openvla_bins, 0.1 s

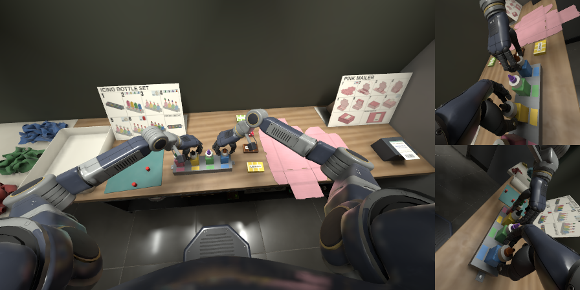R 36 34 698, 2 57 82, -100 3 0, 42, tips 15 18 125, 24 75 126, 6 75 126, -10 41 64, -21 39 58. L -114 45 689, 0 58 82, -74 55 -39, 41, tips 15 -19 124, 23 -75 126, 6 -74 126, -10 -40 65, -22 -40 58. Base. Camera 709, 0 -57 -82

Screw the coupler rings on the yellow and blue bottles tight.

128 128 128 128 108 100 112 128 128 128 128 128 128 128 128 128 128 128 128 128 128 128 129 128 128 128 108 101 109 128 128 128 128 128 128 128 128 128 128 128 128 128 128 128 128 128 128
